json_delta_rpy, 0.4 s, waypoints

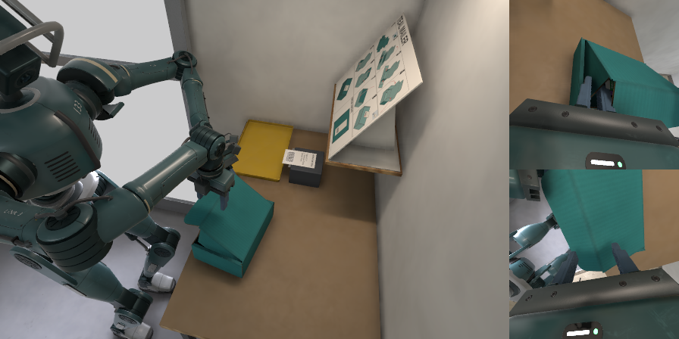R 460 9 997, -7 3 -100, 96 -27 -8, 63. L 492 140 903, 65 -47 -59, -33 -88 34, 12. Base. Camera 677 -464 1637, -15 68 -72, 98 21 0

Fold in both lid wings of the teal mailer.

{"right": {"position": {"x": -2.6, "y": 9.3, "z": -38.3}, "rotation": {"roll": -0.1, "pitch": 1.3, "yaw": 4.2}}, "left": {"position": {"x": 0.4, "y": 1.8, "z": -2.7}, "rotation": {"roll": -0.6, "pitch": 0.4, "yaw": 0.0}, "grip": 0.23}, "base": {"forward": 0.1, "left": -0.1, "turn_left": 0.0}}
